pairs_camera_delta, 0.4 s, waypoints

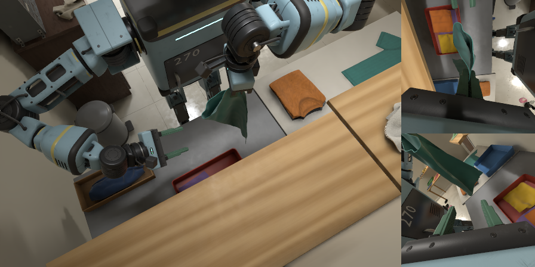R -60 19 766, 84 -28 47, 24 96 14, 55. L 86 -111 647, 2 38 93, -14 -91 38, 3. Base. Camera 1045, -6 -37 -93

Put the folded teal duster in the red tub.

R: position x=-5 y=-1 z=-9 rotation rx=-6.2 ry=+3.7 rz=-5.1 | L: position x=-1 y=+3 z=-1 rotation rx=+0.9 ry=+6.8 rz=+13.0 grip=+1 | base forward=+0 left=+0 turn_left=+0.0
